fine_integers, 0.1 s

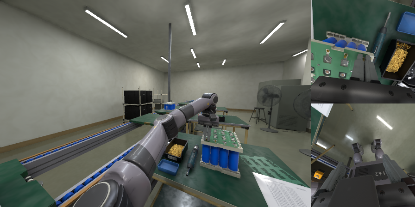R 340 20 359, 0 0 -100, 0 -100 0, 94. L 508 518 165, -1 1 -100, -73 68 2, 6. Camera 86 88 407, 30 95 -11, 95 -30 0
34048,2006,35888,-31400,-14,-10,9400,50830,51839,16472,12460,-28767,-251,641

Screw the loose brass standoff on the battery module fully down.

34051,2005,35887,-31400,-14,-11,9400,50829,51839,16472,12479,-28759,-236,2969
